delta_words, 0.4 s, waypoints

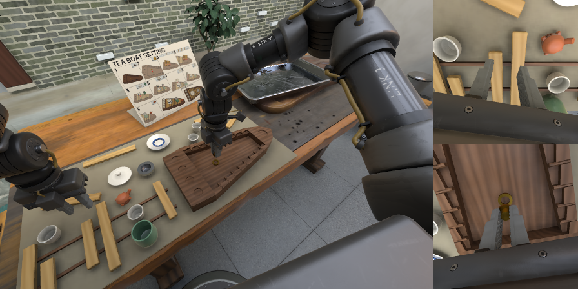R -3 460 403, 0 100 0, 57 0 -82, 12. L -364 444 198, 0 100 0, 93 0 37, 34. Base. Head -18 46. Camera 544, 0 72 69, 100 0 0

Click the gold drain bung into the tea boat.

R right 0 tipaway 0 close 12 L right 19 down 25 away 10 ccw 13 B500500500 E496500
